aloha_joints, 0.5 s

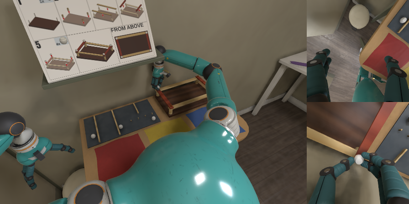R joints 96 70 -53 84 -90 99 105, 582 -297 98, 1 4 -100, -36 93 4, 14, tips 0 -16 145, 12 16 147, -12 13 147. L joints 105 114 -54 134 -61 94 -20, 332 330 184, 0 -1 -100, 34 -94 1, 126, tips 0 75 145, 12 -74 147, -12 -74 147. Torso joints 378. Base. Camera -74 147 719, 61 -38 -69, -55 -84 -3
[1.826, 1.993, -0.949, 2.342, -1.069, 1.643, -0.354, 1.00, 0.000, 0.075, 0.145, 0.012, -0.074, 0.147, -0.012, -0.074, 0.147, 1.682, 1.226, -0.923, 1.473, -1.566, 1.720, 1.840, 0.11, 0.000, -0.016, 0.145, 0.012, 0.016, 0.147, -0.012, 0.013, 0.147, 0.378, 0.000, 0.000, 0.000]

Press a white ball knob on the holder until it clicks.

[1.826, 1.992, -0.949, 2.341, -1.069, 1.643, -0.354, 1.00, 0.000, 0.075, 0.145, 0.012, -0.074, 0.147, -0.012, -0.074, 0.147, 1.682, 1.226, -0.923, 1.473, -1.566, 1.720, 1.840, 0.15, 0.000, -0.018, 0.145, 0.012, 0.018, 0.146, -0.012, 0.018, 0.147, 0.378, 0.000, 0.000, 0.000]
